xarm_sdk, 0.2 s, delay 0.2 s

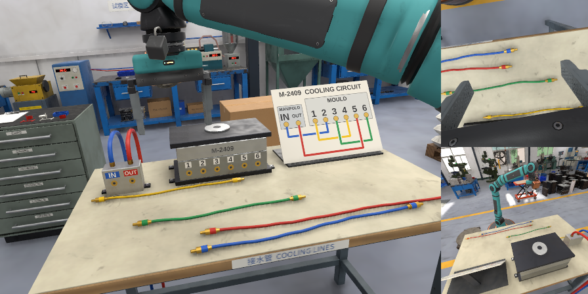R 509 399 1200, 0 0 -100, 0 100 0, 110. Camera -12 447 1344, 91 -22 -36, -27 -96 -7
arm.set_servo_cartesian([508.9, 398.5, 1199.5, -179.9, 0.0, 180.0])
arm.set_gripper_position(850)

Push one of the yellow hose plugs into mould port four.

arm.set_servo_cartesian([515.9, 395.8, 1195.1, -179.9, 1.0, 178.5])
arm.set_gripper_position(827)
